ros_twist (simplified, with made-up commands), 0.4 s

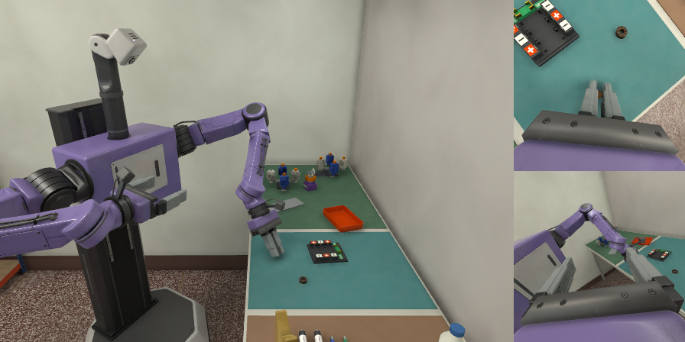R 363 -120 307, -3 100 -7, 99 2 -12, 94. L 535 140 22, 54 -14 -83, -26 -97 0, 13. Camera 948 -638 667, -49 78 -39, 85 52 -1

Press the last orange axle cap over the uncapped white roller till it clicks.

right_twist: {linear: {x: 0.000, y: 0.000, z: 0.000}, angular: {x: 0.00, y: 0.00, z: 0.00}}
right_gripper: {position: 0.094}
left_twist: {linear: {x: -0.026, y: 0.139, z: 0.127}, angular: {x: 0.00, y: -0.01, z: 0.35}}
left_gripper: {position: 0.000}
